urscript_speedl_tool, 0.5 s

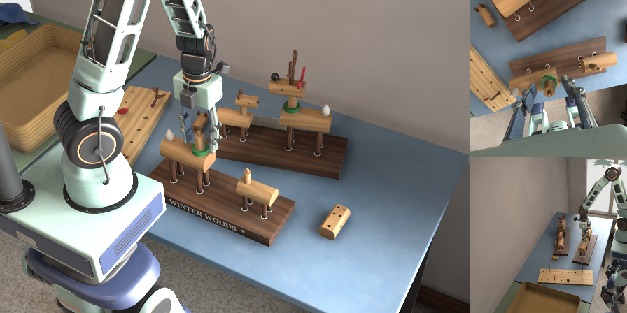R -104 1015 1159, -2 100 -3, 87 0 -49, 62. Base. Camera 1208, -1 68 73, 100 2 0

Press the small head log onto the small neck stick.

speedl(in_tool([0.177, -0.057, -0.032, -0.01, 0.01, -0.09]), a=5)
rq_move(159)
set_base([0.000, 0.000, 0.000])
